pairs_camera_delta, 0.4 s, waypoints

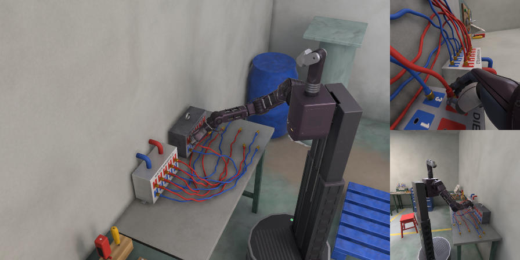R -13 70 2161, -57 42 71, -47 54 -70, 9, tips 13 28 103, 23 48 106, 6 51 105, -9 36 47, -19 35 43. Base. Camera 1508, -3 -78 -62

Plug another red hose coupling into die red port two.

position x=-14 y=-13 z=+10 rotation rx=+0.5 ry=+0.0 rz=+0.9 grip=-9 thumb thumb_x=+8 thumb_y=+44 thumb_z=-33 index index_x=-10 index_y=-30 index_z=-17 middle middle_x=-2 middle_y=-27 middle_z=-17 ring ring_x=+0 ring_y=+1 ring_z=+0 little little_x=+0 little_y=+0 little_z=+0 | base forward=+0 left=+0 turn_left=+0.0
